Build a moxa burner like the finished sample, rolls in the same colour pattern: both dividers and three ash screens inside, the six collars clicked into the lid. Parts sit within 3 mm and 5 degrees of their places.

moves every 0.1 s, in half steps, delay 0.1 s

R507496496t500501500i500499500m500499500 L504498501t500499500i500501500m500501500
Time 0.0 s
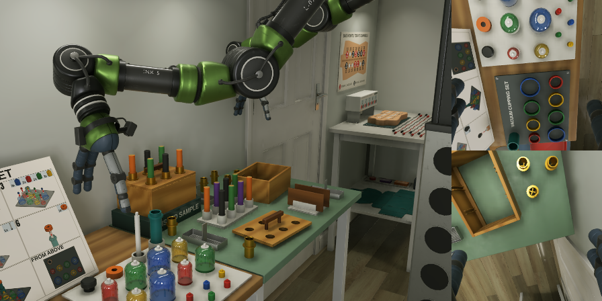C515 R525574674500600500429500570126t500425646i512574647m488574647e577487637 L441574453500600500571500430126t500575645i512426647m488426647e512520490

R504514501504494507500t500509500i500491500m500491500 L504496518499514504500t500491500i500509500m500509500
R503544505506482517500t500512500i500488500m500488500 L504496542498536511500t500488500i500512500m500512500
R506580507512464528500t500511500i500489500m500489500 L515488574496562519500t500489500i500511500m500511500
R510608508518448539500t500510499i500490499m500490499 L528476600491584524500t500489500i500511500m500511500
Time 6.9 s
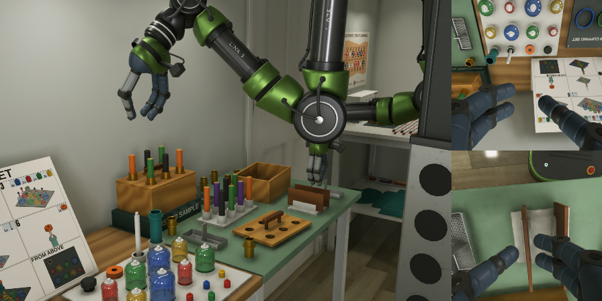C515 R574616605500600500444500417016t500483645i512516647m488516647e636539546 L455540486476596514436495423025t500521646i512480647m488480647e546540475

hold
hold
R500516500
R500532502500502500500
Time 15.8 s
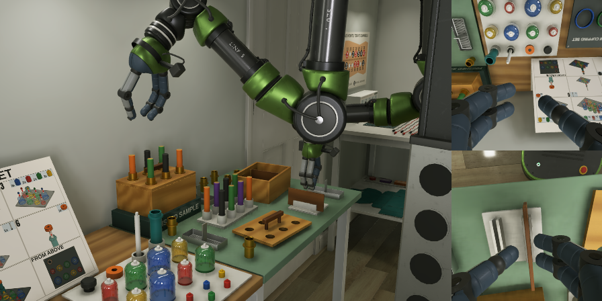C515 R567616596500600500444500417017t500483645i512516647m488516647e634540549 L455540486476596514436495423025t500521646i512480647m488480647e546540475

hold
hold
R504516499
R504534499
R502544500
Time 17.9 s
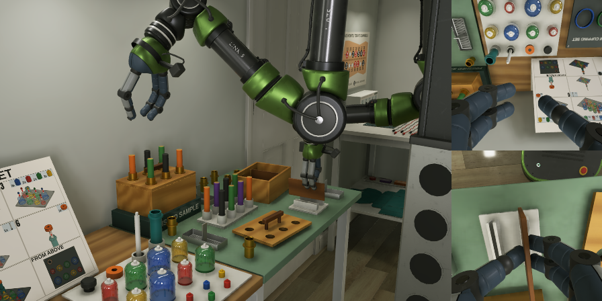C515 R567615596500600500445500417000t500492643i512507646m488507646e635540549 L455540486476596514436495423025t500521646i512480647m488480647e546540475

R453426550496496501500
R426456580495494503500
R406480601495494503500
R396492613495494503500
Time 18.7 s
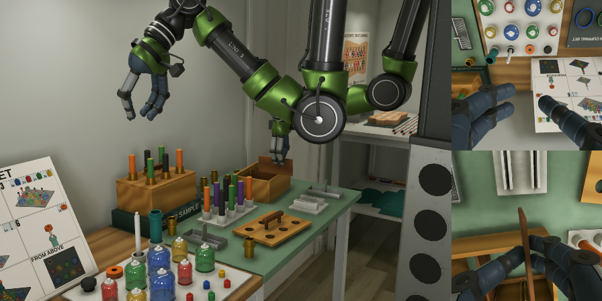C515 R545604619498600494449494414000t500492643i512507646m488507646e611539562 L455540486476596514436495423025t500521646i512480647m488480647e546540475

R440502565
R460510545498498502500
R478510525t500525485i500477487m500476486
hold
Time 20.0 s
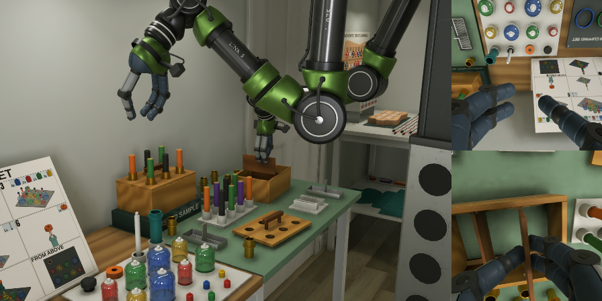C515 R533606632494599491452489413000t500492644i512507646m488507646e597534572 L455540486476596514436495423025t500521646i512480647m488480647e546540475

R502522500
R502520500
R502514500
hold
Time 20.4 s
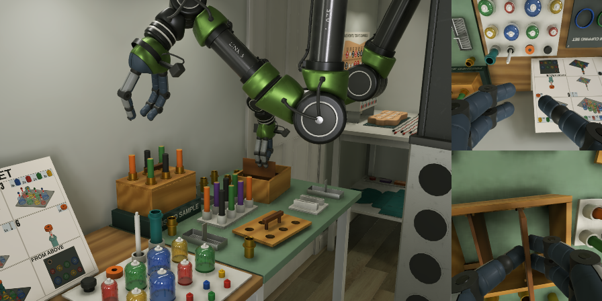C515 R533609632494599491452489413000t500492644i512507646m488507646e597534573 L455540486476596514436495423025t500521646i512480647m488480647e546540475

hold
hold
hold
R502512500
R502526500
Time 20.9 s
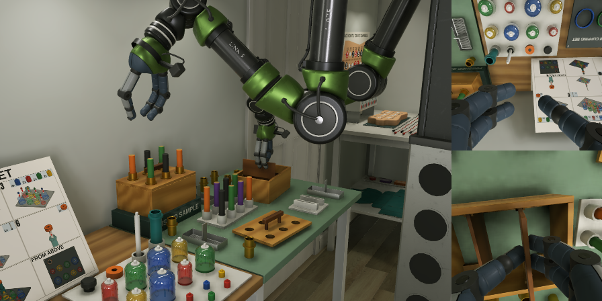C515 R533611632494599491452489413000t500492644i512507646m488507646e597534573 L455540486476596514436495423025t500521646i512480647m488480647e546540475

R502538500
R502544500t500524486
R502546498
R502546498
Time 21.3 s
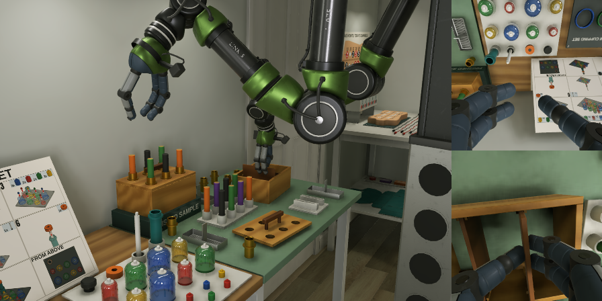C515 R533616632494599491452489413000t500492644i512507646m488507646e595533574 L455540486476596514436495423025t500521646i512480647m488480647e546540475

R502542500
R502536500
R504524499
hold
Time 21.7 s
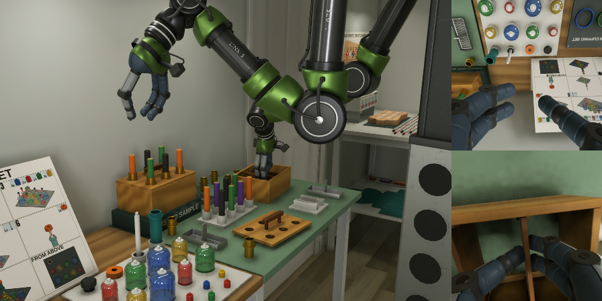C515 R533623632494599491452489413000t500492644i512507646m488507646e593532575 L455540486476596514436495423025t500521646i512480647m488480647e546540475

R502504500
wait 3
R502500500t500519490i500482491m500481490
Rt500506497i500494497m500493497
R502502500t500499500i500501500m500501500
Rt500498500i500502500m500502500
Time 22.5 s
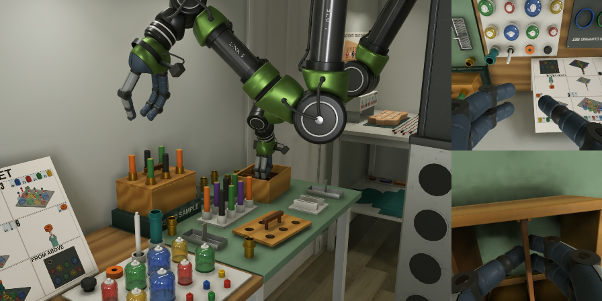C515 R533624632494599491452489413000t500491644i512508646m488508646e592532576 L455540486476596514436495423025t500521646i512480647m488480647e546540475

Rt500497500i500503500m500503500
Rt500497500i500503500m500503500
hold
Ri500504500m500504500
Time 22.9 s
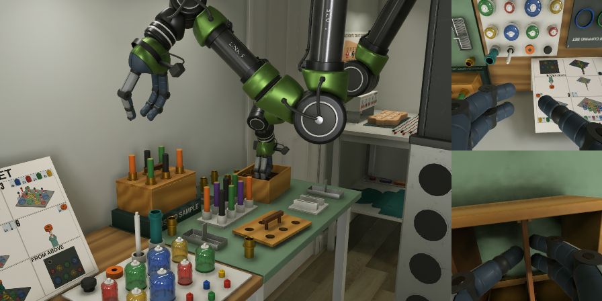C515 R533625632494599491452489413007t500488644i512511646m488511647e592531576 L455540486476596514436495423025t500521646i512480647m488480647e546540475

R502494498t500498501 L504502501500504500500t500496500i500505500m500505500
R502482498t500498501m500503500 L512520520493520497500t500494498i500504499m500504499
R502468498t500498501 L521540545489540494500t500481492i500514495m500514495
R502454500i500501500 L533566573482564489500t500495499i500504499m500504499
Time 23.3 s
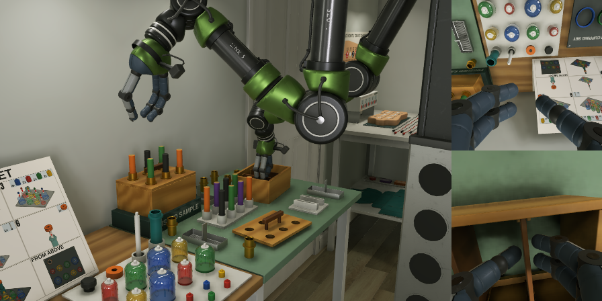C515 R533623632494599491452489413012t500486645i512514646m488514647e592532576 L455542487477596513432494427017t500517645i512483646m488483646e547540475

R506444501t500495501i500505500m500505500 L543584591477580488500t500486494i500512496m500512496
R526438505500500498500t500493500i500506500m500506500 L550594604475590489500t500508504i500495502m500495502
R547434511499498494500t500494500 L555600609477594488500i500495502m500495502
R571426518500498492500 L559602612479594488500i500493503m500493503
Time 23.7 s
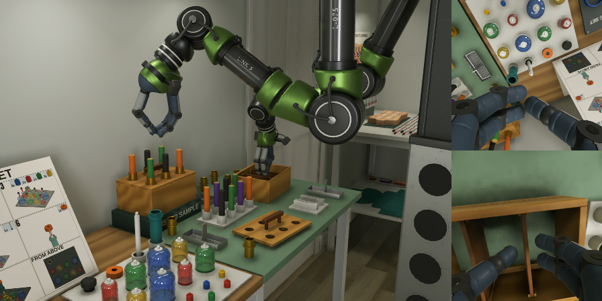C515 R534615633494599491452489413021t500480645i512518646m488519647e596533574 L461555501488599508408492461002t500509642i512490644m488490644e554540472

R588416523500498492500 L562604614484592489500
R603406526501500494500 L564604614487588488500
R611398526501504496500 L565606611489584486500
R618394527504506497500 L567604609491578486500
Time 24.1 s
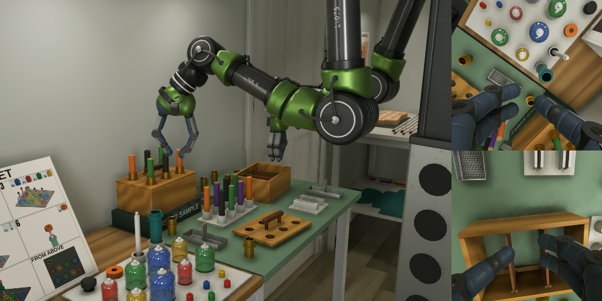C515 R545604636497600491452491413025t500478645i512520646m488521647e604536570 L469569516496600502400496503014t500516645i512485647m488485647e557539468

R621392525504508499500 L568602603493572485500
R623392524506512501500 L563592591495564485500
R623390522507514503500 L556578576497552486500
R624390520509518504500 L541554551498536490500
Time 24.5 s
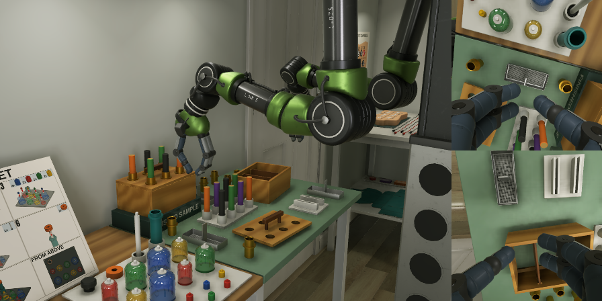C515 R566586641497600494448493415025t500478645i512520646m488521647e614539565 L480586534505600496411506545014t500516645i512485647m488485647e554539467

R624390518511520506500
R625392514516522507500
R623390512518522509500
R622390506520524510500
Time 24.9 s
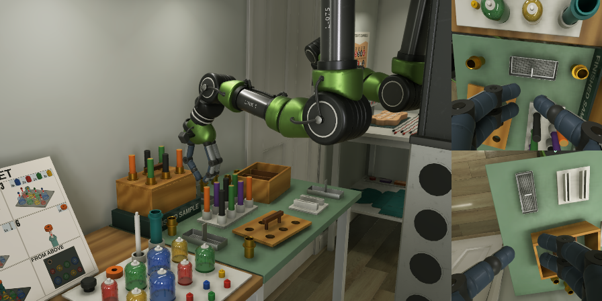C515 R584569644493600501440496420025t500478645i512520646m488521647e620540560 L484591539508600494417510555014t500516645i512485647m488485647e552540468

R621390502522526510500
R616396497522526508500
R609400492522524508500
R595412487520522506500
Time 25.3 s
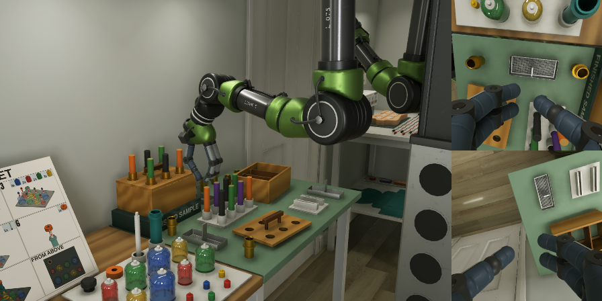C515 R603552645488598513430501429025t500478645i512520646m488521647e623540556 L484591539508600494417510556014t500516645i512485647m488485647e552540468

R580424484519518504500
R554448487
hold
hold
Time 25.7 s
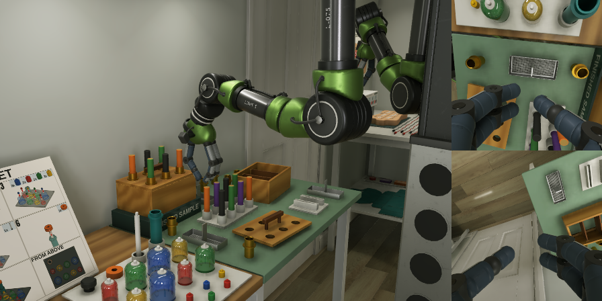C515 R614541644487596523423505436025t500478645i512520646m488521647e625540553 L484591539508600494417510556014t500516645i512485647m488485647e552540468

hold
hold
hold
R502500498
R502508498e500508500 L502506498e500508500
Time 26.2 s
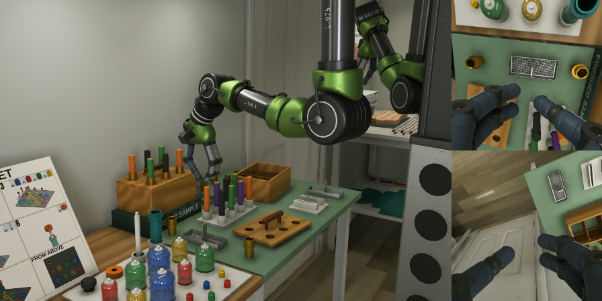C515 R615541644487596524423506436025t500478645i512520646m488521647e624540553 L484592539508600494417510556014t500516645i512485647m488485647e552540468

R502522498e500522500 L502520498e500522500
R502540498e500540498 L502540500e500540500
R502556498e501552496 L502558500e500552500
R502566498e502558491 L500568500e500558500
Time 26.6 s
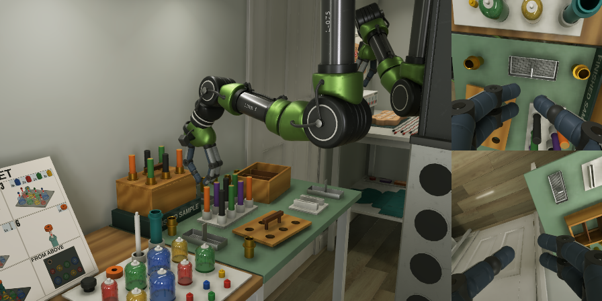C515 R615543644487596524423506436025t500478645i512520646m488521647e625543552 L484594539508600494417510556014t500516645i512485647m488485647e552542468

R502566498e501558494 L500566498e502558500
R502564498e501558496 L502564498e502558500
R502558498e500558498 L502558498e502558500
R502556498e500558500 L502556498e500558500
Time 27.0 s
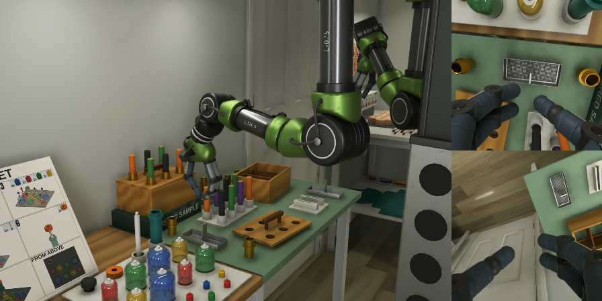C515 R615554644487596524423506436025t500478645i512520646m488521647e625552551 L484604539508600494417510556014t500516645i512485647m488485647e552551468

R502554498e500558502 L502554498e500558500
R502554498e500558502 L500554498e500558500
R502552498e499558504 L500552498e500558500
R502542498e498558509 L500542498e500558500
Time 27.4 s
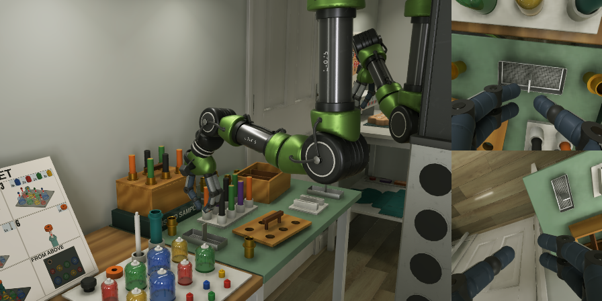C515 R615563644487596524423506436025t500478645i512520646m488521647e625560551 L484613539508600494417510556014t500516645i512485647m488485647e552560468

R502526498e498540509 L502528498
Re499524506
hold
hold
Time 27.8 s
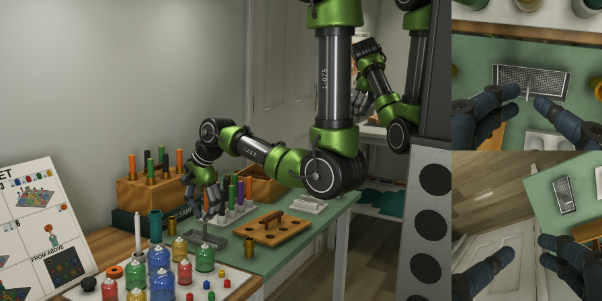C515 R615568644487596524423506436025t500478645i512520646m488521647e625568552 L484619539508600494417510556014t500516645i512485647m488485647e552567468

hold
R500500498 L502516500
L504530499
L504542499
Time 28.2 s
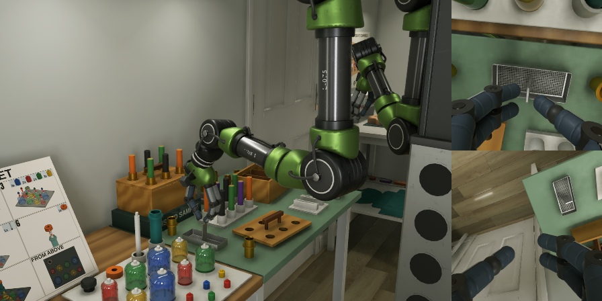C515 R615568644487596524423506436025t500478645i512520646m488521647e624568553 L484620539508600494417509556014t500516645i512485647m488485647e552567468

L504542497502500500500t500496500i500504500m500504500
L502532498i500505500m500505500
Lt500496500i500505500m500505500
Lt500496500i500505500m500505500
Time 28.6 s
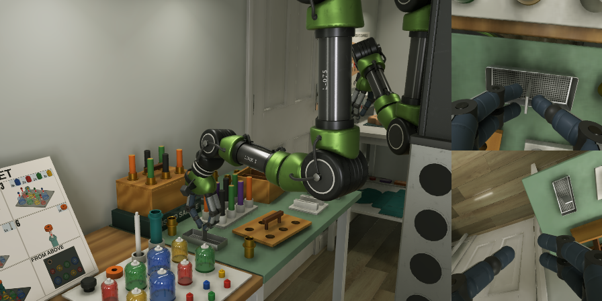C515 R615568644487596524423506436025t500478645i512520646m488521647e624568553 L485626539508600495417509556008t500513645i512488647m488488647e553567468

R502500498 L502504500t500496500i500505500m500505500
Lt500496500i500505500m500505500
Lt500495500i500505500m500505500
Lt500498499i500502499m500502499
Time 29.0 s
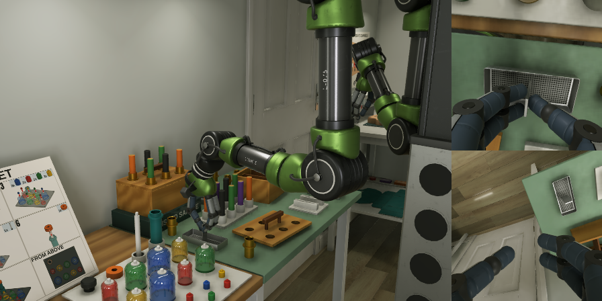C515 R615568644487596524423506436025t500478645i512520646m488521647e625568552 L485627539508600495417509556001t500510645i512492647m488492647e553567468

Lt500494497i500505497m500505497
L502496498t500491495i500508496m500508496
L502476498t500490495i500508496m500508496
L502450500
L503416504
L507390513i500508497m500508497
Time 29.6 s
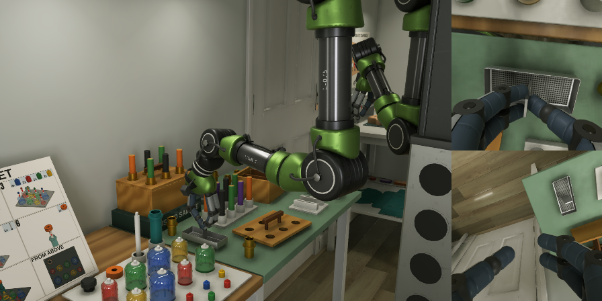C515 R615568644487596524423506436025t500478645i512520646m488521647e625568552 L485624539508600495417509556000t500508645i512493646m488493646e553567468

L515374536
L527374562500498500500
L540390596
L549410623500496498500
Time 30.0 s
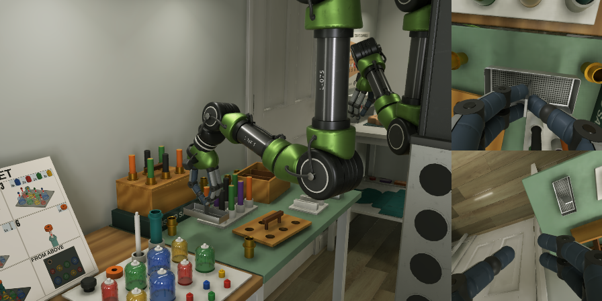C515 R615568644487596524423506436025t500478645i512520646m488521647e625568552 L487607544508600495417509556000t500508645i512493647m488493647e550568471

L558430643500494498500
L564446654500494498500
L567462660500494498500
L568472664500494500500
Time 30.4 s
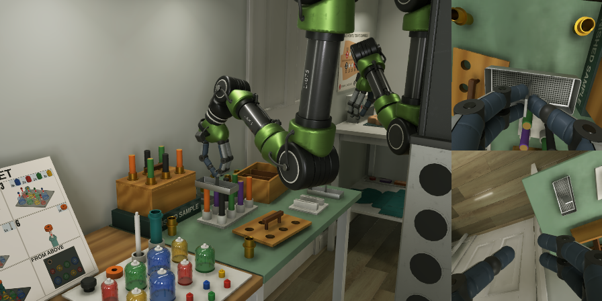C515 R615568644487596524423506436025t500478645i512520646m488521647e625568552 L494595564508600495416509553000t500508645i512493647m488493647e541567485

L568486664500494500500
L568496664502494500500
L567508662502494500500
L565516660502494500500
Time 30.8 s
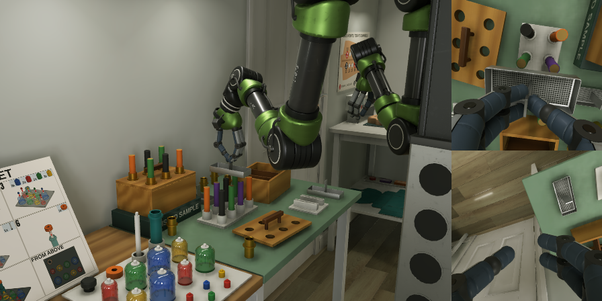C515 R615568644487596524423506436025t500478645i512520646m488521647e625568552 L504592590508600495414510551000t500508645i512493647m488493647e537563505

L560524647502494500500
L555528630
L540532596502496500500
L528530566
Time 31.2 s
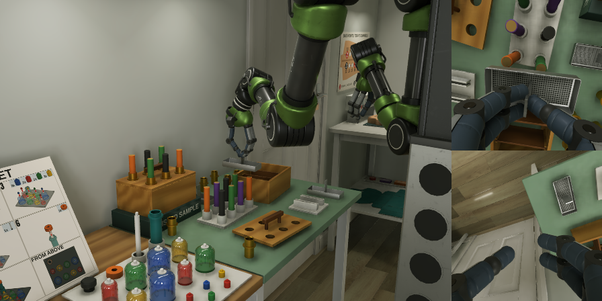C515 R615568644487596524423506436025t500478645i512520646m488521647e625568552 L514595614509599495413510548000t500508645i512493647m488493647e538554524

L515524534
L507512515
hold
hold
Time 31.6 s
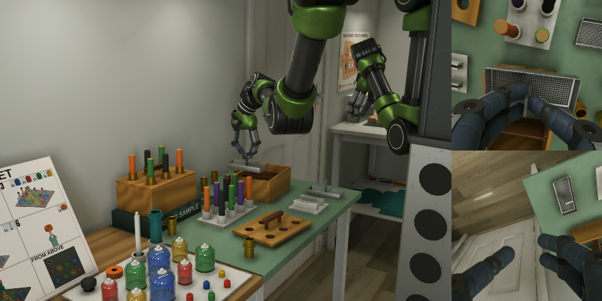C515 R615568644487596524423506436025t500478645i512520646m488521647e625568552 L517600622509599495412510547000t500508645i512493647m488493647e539549531

hold
hold
hold
hold
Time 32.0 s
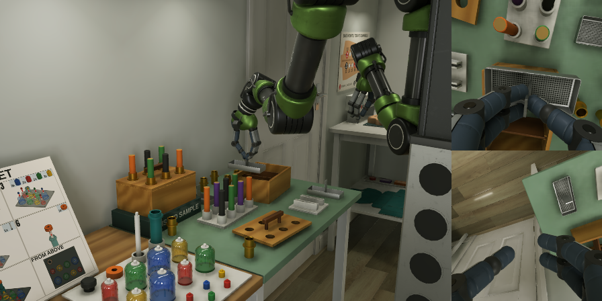C515 R615568644487596524423506436025t500478645i512520646m488521647e625568552 L517600623509600496412510547000t500508645i512493647m488493647e539549531

L497498495
hold
hold
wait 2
B501497500
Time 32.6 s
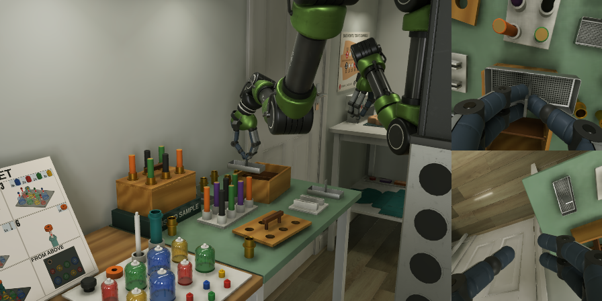C515 R615568644487596524423506436025t500478645i512520646m488521647e625568552 L517600622509600496412510547000t500508645i512493647m488493647e539549531

B502487500
B505473500
B507461500
B508452499
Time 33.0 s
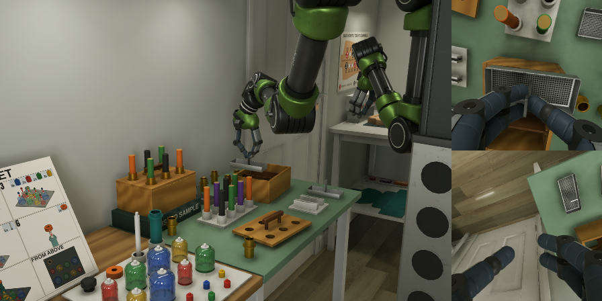C515 R618567648488596525423506436025t500478645i512520646m488521647e628568557 L520599627509599496412510547000t500508645i512493647m488493647e542549535

B509447499
B509447499
B509452500
B507461500
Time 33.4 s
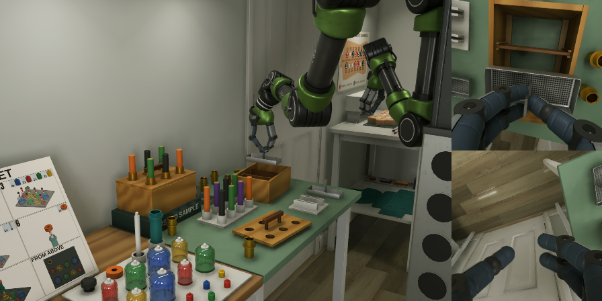C515 R633569669487596524423505436025t500478645i512520646m488521647e640568574 L535600648509600495412510547000t500508645i512493647m488493647e554549553

B505473500
B502487499
hold
hold
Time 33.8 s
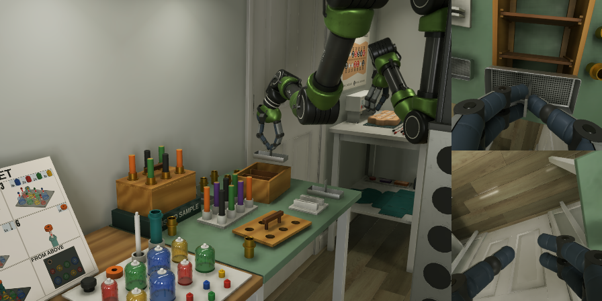C515 R639569677487596524423505437025t500478645i512520646m488521647e648568584 L541600656509600495412510547000t500508645i512493647m488493647e562550563

Lt500492497i500509496m500509496
hold
hold
hold
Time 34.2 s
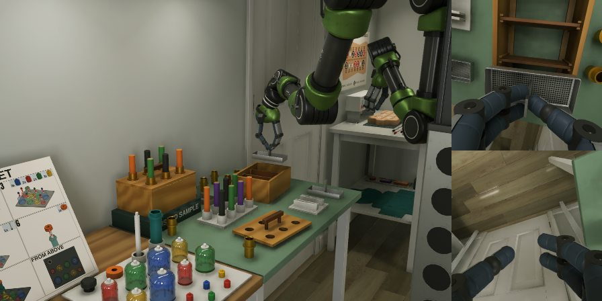C515 R638568675487596524423506437025t500478645i512520646m488521647e648568584 L540600654509599496412510547000t500509645i512493646m488493646e561549563

hold
hold
hold
hold
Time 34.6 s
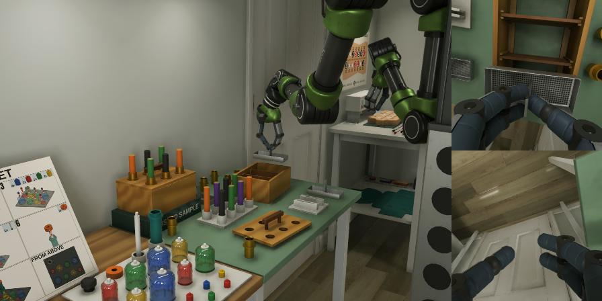C515 R639568676487596524423505437025t500478645i512520646m488521647e648568584 L540600655509600495412510547000t500509645i512493646m488493646e562549563

hold
hold
L500488498
L500482498
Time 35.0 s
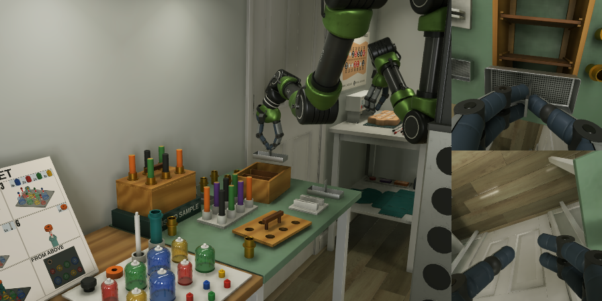C515 R639568676487596524423506437025t500478645i512520646m488521647e648568584 L540600655509600496412510547000t500509645i512493646m488493646e562549563

L498498500
L498524502
L498540500
L498538500
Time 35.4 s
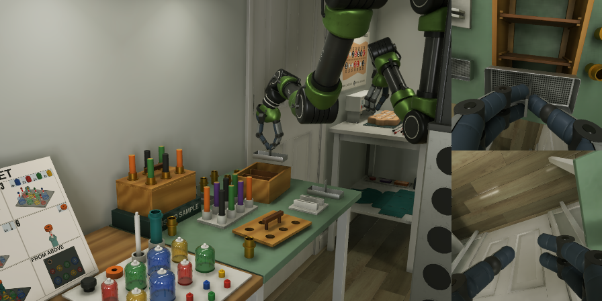C515 R639568676487596524423506437025t500478645i512520646m488521647e648568584 L540600655509600496412510547000t500509645i512493646m488493646e561549564

L500526498
hold
hold
hold
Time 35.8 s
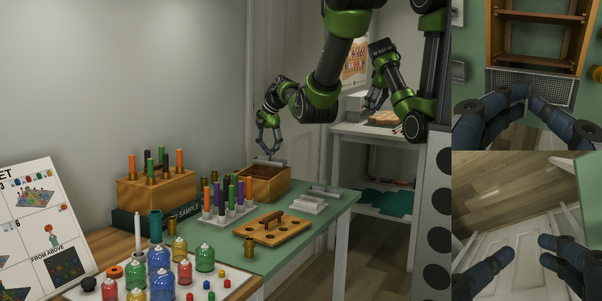C515 R639568676487596524423506437025t500478645i512520646m488521647e648568584 L540605656509599495412510547000t500509645i512493646m488493646e561549564

hold
L500500498
L500502500498502498500
L502504500
L502508498
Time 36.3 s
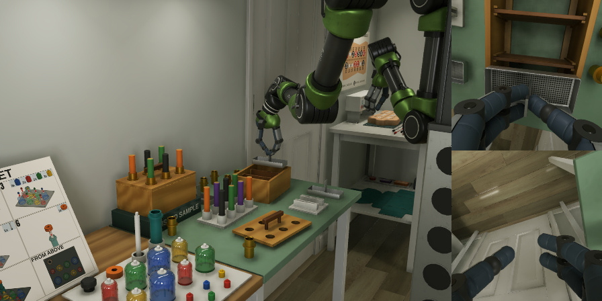C515 R639568676487596524423506437025t500478645i512520646m488521647e648568584 L540605656509599495413510547000t500509645i512493646m488493646e561549564

L502514498
L500520498
L500522498
L499522496
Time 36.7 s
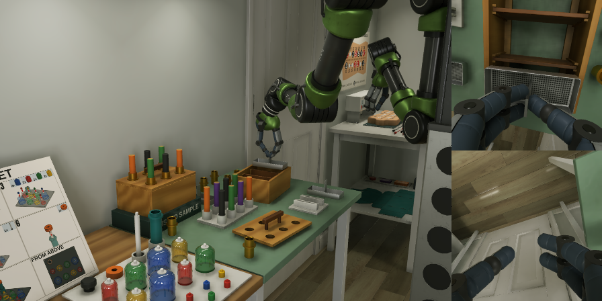C515 R639568676487596524423506437025t500478645i512520646m488521647e648568584 L540607656510599494413511548000t500509645i512493646m488493646e561548564

hold
L499508496
hold
hold
